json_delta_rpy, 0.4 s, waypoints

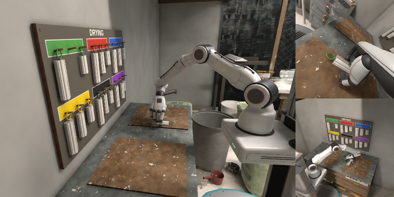R 524 -319 794, 0 2 -100, 9 100 2, 33, tips 22 29 160, 22 104 162, 9 62 105, -14 57 94, -30 55 84. Base. Camera 506 857 1382, 9 -94 -32, -100 -9 -1

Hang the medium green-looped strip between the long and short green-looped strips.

{"arm": {"position": {"x": 0.0, "y": 0.0, "z": -4.0}, "rotation": {"roll": -0.4, "pitch": 0.1, "yaw": -0.5}, "grip": 0.14, "thumb": {"thumb_x": 2.2, "thumb_y": 10.8, "thumb_z": -6.2}, "index": {"index_x": 2.2, "index_y": -9.9, "index_z": -5.7}, "middle": {"middle_x": 0.0, "middle_y": 0.0, "middle_z": -0.6}, "ring": {"ring_x": -0.1, "ring_y": 0.1, "ring_z": 0.1}, "little": {"little_x": 0.1, "little_y": 0.1, "little_z": -0.1}}, "base": {"forward": -0.1, "left": -0.5, "turn_left": 0.0}}
